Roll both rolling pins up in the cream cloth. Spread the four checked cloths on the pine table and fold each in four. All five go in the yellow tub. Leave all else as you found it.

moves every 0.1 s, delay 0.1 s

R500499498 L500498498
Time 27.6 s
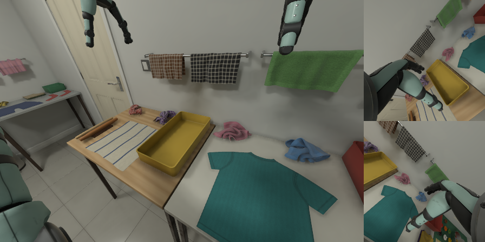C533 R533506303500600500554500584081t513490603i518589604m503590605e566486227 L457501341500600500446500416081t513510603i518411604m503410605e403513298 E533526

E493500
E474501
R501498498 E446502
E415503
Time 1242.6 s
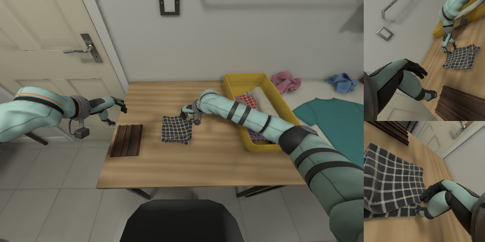C554 R506635349503600498424504565023t513522604i518557605m504558605e582587292 L442594322509599515449517415044t513489605i518433605m503432605e367560253 E500546

hold
hold
R501494499
R500490499t500498500i500502500m500502500
R499492501496499500500
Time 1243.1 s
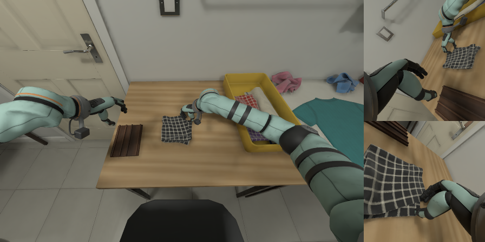C554 R506634349503600498424503565025t513520604i518558605m504558605e582586292 L442594322509599514449517415044t513489605i518433605m503432605e367560253 E500546

R499495502493499500500t500497500i500503500m500502500
R498496502492499500500m500502500
R498496502491498500500t500497500i500502500m500503500
R498497502491498500500i500502500
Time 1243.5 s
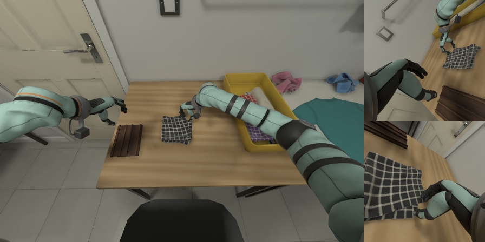C554 R505632350503599487423510563031t512518604i518561605m504561605e579583295 L442594322509599514449517415044t513489605i518433605m503432605e367560253 E500546

R498497502492499500500
R499499500
R501502500499500501500
R501504499
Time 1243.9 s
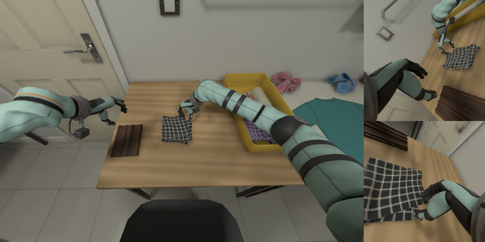C554 R504632351503598478422516560034t512516604i518563605m504563605e575581297 L442594322509599514449517415044t513489605i518433605m503432605e367560253 E500546

R501504499
hold
hold
hold
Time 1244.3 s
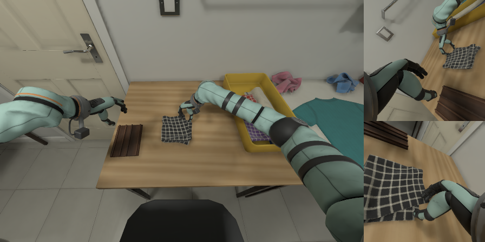C554 R504634351503598478422516560034t512516604i518563605m504563605e574583297 L442594322509599514449517415044t513489605i518433605m503432605e367560253 E500546

R500498501
R500498502
R500498501
R501499500
hold
